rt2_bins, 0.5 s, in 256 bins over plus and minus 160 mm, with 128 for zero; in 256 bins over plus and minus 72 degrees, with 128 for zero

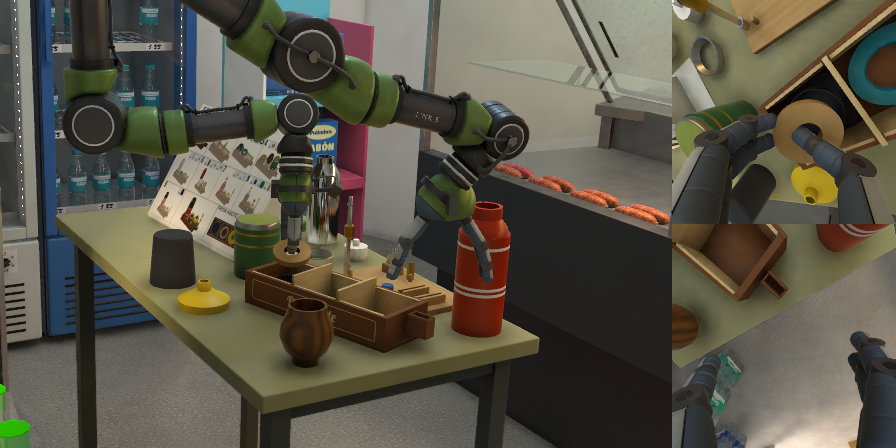R 629 -58 161, 0 0 -100, 100 0 0, 126, tips 0 -75 146, 12 74 147, -12 74 147. L 426 248 113, 1 37 -93, -4 -93 -37, 13, tips 0 15 145, 12 -15 146, -12 -15 146. Base. Camera 250 -1534 666, 14 95 -28, 99 -13 5

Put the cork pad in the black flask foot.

0 128 128 128 128 128 128 0 128 128 128 128 128 128 128 128 128 128 128 93 128 127 128 255 128 128 128 128 128 128 128 128 128 128 128 128
